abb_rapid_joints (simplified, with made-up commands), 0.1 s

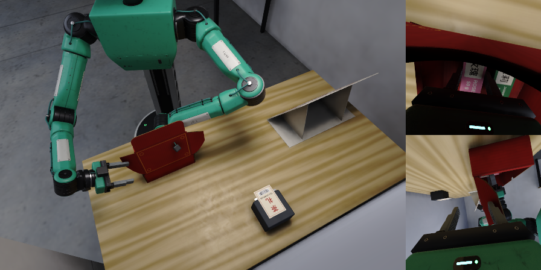R joints 52 18 -39 67 106 -91 103, 647 -33 950, -34 84 -43, -93 -38 -1, 68. L joints 81 32 -109 112 67 -74 110, 491 111 809, 9 5 -99, 41 -91 -1, 51. Torso joints 639. Base. Camera 1037 275 1777, -56 -1 -83, 2 100 -3
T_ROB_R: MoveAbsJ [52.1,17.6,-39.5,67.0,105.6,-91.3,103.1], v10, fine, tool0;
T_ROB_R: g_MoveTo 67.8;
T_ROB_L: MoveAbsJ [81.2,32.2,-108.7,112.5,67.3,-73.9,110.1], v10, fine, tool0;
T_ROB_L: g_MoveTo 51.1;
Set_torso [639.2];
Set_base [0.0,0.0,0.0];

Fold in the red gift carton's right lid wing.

T_ROB_R: MoveAbsJ [51.3,16.1,-40.4,69.8,105.6,-91.6,104.7], v200, fine, tool0;
T_ROB_R: g_MoveTo 68.1;
T_ROB_L: MoveAbsJ [80.6,32.2,-109.1,111.9,67.0,-73.3,109.9], v40, fine, tool0;
T_ROB_L: g_MoveTo 45.1;
Set_base [-0.1,0.0,0.0];
